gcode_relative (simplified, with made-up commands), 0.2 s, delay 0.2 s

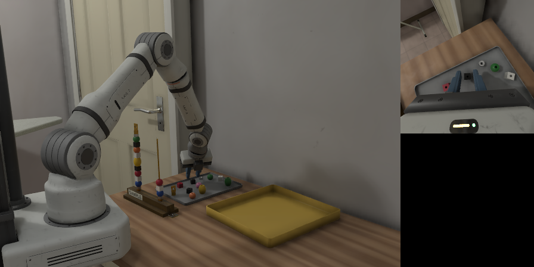R 574 362 42, 11 55 -83, 98 -20 0, 27. Base. Camera -159 -1109 614, 45 86 -24, 88 -47 -3

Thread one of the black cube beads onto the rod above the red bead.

G91 G1 X0.0 Y0.0 Z-3.0
